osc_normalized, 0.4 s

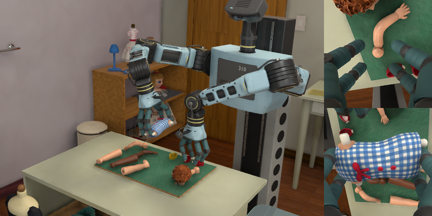R 495 -60 183, -20 22 -96, 98 11 -18, 95, tips 19 -58 131, 19 54 131, -19 57 131, -19 -53 131. L 424 64 76, 0 0 -100, -2 -100 0, 33, tips 19 25 131, 19 -25 131, -19 -25 131, -19 24 131. Base. Camera 1448 972 733, -65 -69 -32, -73 68 2

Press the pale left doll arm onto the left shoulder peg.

[0.000, 0.000, 0.000, 0.000, 0.000, 0.000, -0.44, 0.000, 0.000, 0.000, 0.000, 0.000, 0.000, 0.000, 0.000, 0.000, 0.000, 0.000, 0.000, -0.002, 0.000, -0.253, 0.000, 0.000, 0.000, 0.40, 0.000, 0.000, 0.000, 0.000, 0.000, 0.000, 0.000, 0.000, 0.000, 0.000, 0.000, 0.000, 0.000, 0.000, 0.000]
